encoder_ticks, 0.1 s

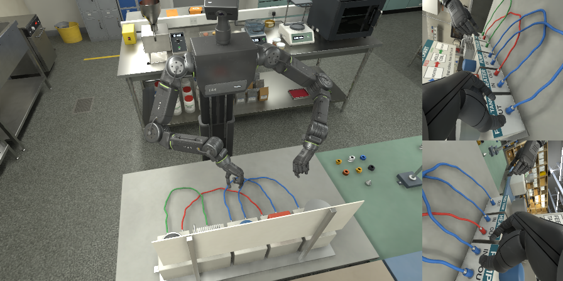R joints 27 29 -50 111 29 -59 -28, 494 -42 1016, 48 -13 -87, 26 97 0, 18, tips 13 18 104, 13 60 105, 6 37 62, -8 34 56, -18 32 50. L joints 14 60 -32 108 69 -40 -59, 495 264 1018, 48 13 -87, -25 97 0, 18, tips 12 -18 104, 13 -60 105, 6 -37 63, -8 -34 55, -18 -33 50. Torso joints 910. Base. Camera 1070 -233 1932, -68 11 -72, 19 98 -3
2351,2383,1482,3307,2373,1382,1724,18,13,18,104,13,60,105,6,37,62,-8,34,56,-18,32,50,2210,2732,1682,3282,2827,1588,1375,18,12,-18,104,13,-60,105,6,-37,63,-8,-34,55,-18,-33,50,910,0,0,2048

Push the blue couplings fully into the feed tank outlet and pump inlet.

done
